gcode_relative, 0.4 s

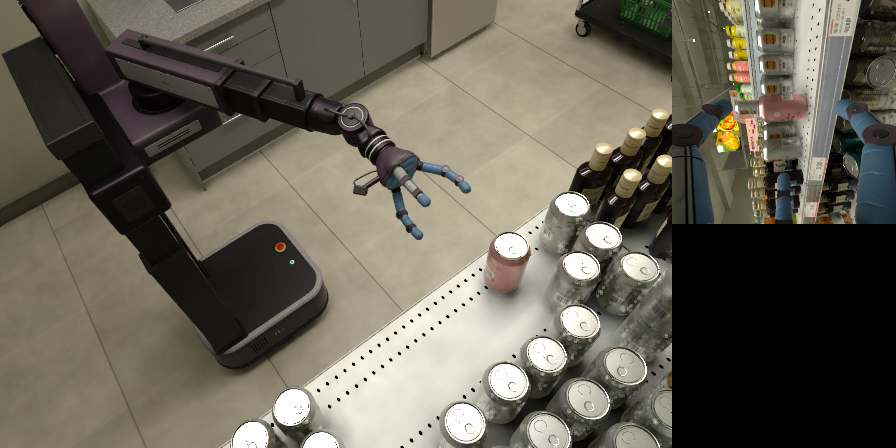R 309 -797 1326, 0 -99 -14, 50 12 -86, 126, tips 0 -71 147, 61 35 147, -62 36 147. Camera -87 -1208 2094, 24 53 -81, 81 -57 -13

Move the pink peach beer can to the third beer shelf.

G91 G1 X-0.2 Y-55.9 Z-0.4 A0.0 B0.0 C0.0 S126.8
